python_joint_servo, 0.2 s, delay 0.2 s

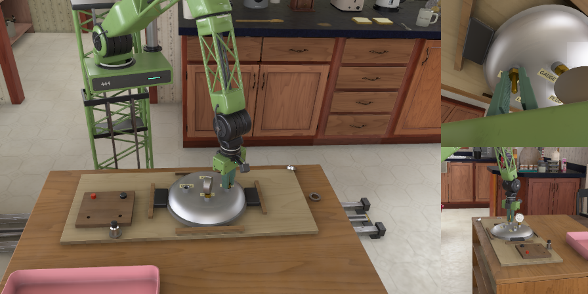R joints -17 53 106 0 21 170, 812 225 73, 0 0 -100, 44 -90 0, 17. Torso joints 816. Base. Camera 1705 -204 889, -76 34 -55, 38 93 4
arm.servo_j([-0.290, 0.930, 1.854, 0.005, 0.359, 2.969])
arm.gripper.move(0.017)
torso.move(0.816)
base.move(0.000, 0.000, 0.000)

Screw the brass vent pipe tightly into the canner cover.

arm.servo_j([-0.290, 0.930, 1.853, 0.005, 0.360, 2.946])
arm.gripper.move(0.030)
